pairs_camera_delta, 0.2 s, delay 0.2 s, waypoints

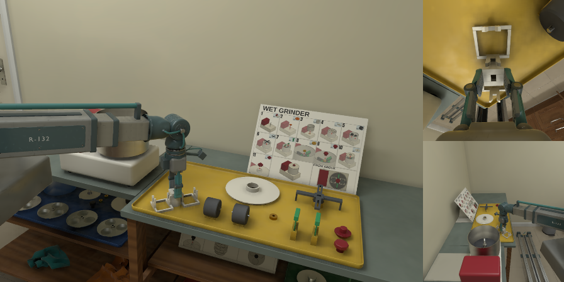R -122 167 1178, -5 93 37, 44 35 -83, 35. Base. Camera 654, 5 -93 -37

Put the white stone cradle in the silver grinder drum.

position x=-7 y=-69 z=-17 grip=-35 | base forward=-1 left=+0 turn_left=+0.0
